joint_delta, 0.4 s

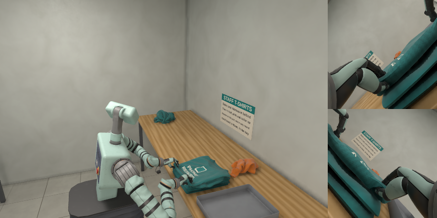R joints 34 50 -53 131 -6 -77 99, 491 -120 64, 66 13 -74, 73 14 67, 1, tips 16 35 103, 14 49 105, 4 47 104. L joints 45 41 -65 127 0 -100 112, 494 80 65, 67 -5 -74, -74 5 -67, 4, tips 9 -29 104, 19 -43 105, 3 -47 107. Torso joints 194. Base. Camera -81 -1190 960, 34 89 -31, 93 -36 -1

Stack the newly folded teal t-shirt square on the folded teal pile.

R494500498503494500501499t499517492i503483493m500495497 L495499498502497498500496t505476490i496516492m501512494 B500500500
